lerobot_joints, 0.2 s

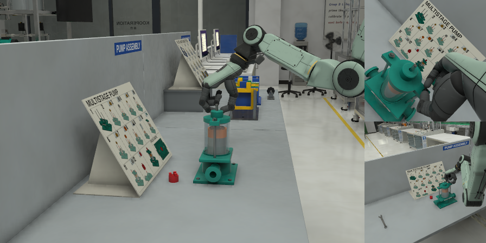R joints 34 15 98 27 -88 -44, 584 -215 181, 0 0 -100, 97 26 0, 1, tips 22 41 129, 24 71 131, 8 53 89, -13 49 79. Torso joints 828. Base. Camera 437 1217 448, 18 -96 -20, -98 -18 -1
{"j1.pos": 34.1, "j2.pos": 15.4, "j3.pos": 98.0, "j4.pos": 26.9, "j5.pos": -87.6, "j6.pos": -44.0, "grip.pos": 1, "thumb_x.pos": 22.2, "thumb_y.pos": 41.2, "thumb_z.pos": 129.2, "index_x.pos": 24.1, "index_y.pos": 70.5, "index_z.pos": 130.9, "middle_x.pos": 8.2, "middle_y.pos": 52.9, "middle_z.pos": 89.2, "ring_x.pos": -13.4, "ring_y.pos": 48.7, "ring_z.pos": 79.3, "t1.pos": 828.4, "forward.pos": 0.0, "left.pos": 0.0, "turn_left.pos": 0.0}

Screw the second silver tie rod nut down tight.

{"j1.pos": 34.1, "j2.pos": 15.4, "j3.pos": 97.9, "j4.pos": 26.9, "j5.pos": -87.5, "j6.pos": -44.0, "grip.pos": 0, "thumb_x.pos": 22.2, "thumb_y.pos": 39.7, "thumb_z.pos": 128.8, "index_x.pos": 25.1, "index_y.pos": 65.5, "index_z.pos": 130.9, "middle_x.pos": 8.1, "middle_y.pos": 53.0, "middle_z.pos": 89.4, "ring_x.pos": -13.4, "ring_y.pos": 48.7, "ring_z.pos": 79.4, "t1.pos": 828.4, "forward.pos": -0.2, "left.pos": 0.0, "turn_left.pos": 0.0}
